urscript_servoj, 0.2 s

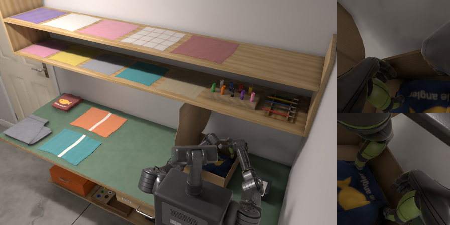R joints 64 -2 -45 46 32 -56 5, 695 12 95, 12 -1 -99, 88 47 10, 46, tips 15 17 125, 21 77 125, 4 77 125, -13 77 122, -28 79 109. L joints 54 4 -34 59 -2 -75 55, 699 132 89, 15 -2 -99, -90 -43 -12, 45, tips 15 -17 124, 21 -77 125, 4 -78 126, -13 -77 122, -28 -80 109. Torso joints 442. Base. Camera -698 -260 1384, 72 38 -58, 46 -89 0
servoj([1.1110, -0.0338, -0.7899, 0.7999, 0.5506, -0.9788, 0.0918]) # right
rq_move(134) # right
set_thumb([0.015, 0.017, 0.125]) # right
set_index([0.021, 0.077, 0.125]) # right
set_middle([0.004, 0.077, 0.125]) # right
set_ring([-0.013, 0.077, 0.122]) # right
set_little([-0.028, 0.079, 0.109]) # right
servoj([0.9506, 0.0671, -0.5971, 1.0359, -0.0358, -1.3018, 0.9533]) # left
rq_move(135) # left
set_thumb([0.015, -0.017, 0.124]) # left
set_index([0.021, -0.077, 0.125]) # left
set_middle([0.004, -0.078, 0.126]) # left
set_ring([-0.013, -0.077, 0.122]) # left
set_little([-0.028, -0.080, 0.109]) # left
set_torso([0.442])
set_base([0.000, 0.000, 0.0000])

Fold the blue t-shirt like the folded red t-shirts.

servoj([1.1163, -0.0426, -0.7879, 0.7659, 0.5527, -0.9540, 0.0781]) # right
rq_move(133) # right
set_ring([-0.013, 0.078, 0.122]) # right
servoj([0.9573, 0.0596, -0.5979, 1.0088, -0.0327, -1.2882, 0.9449]) # left
set_little([-0.028, -0.079, 0.109]) # left
set_base([0.000, 0.000, -0.0002])
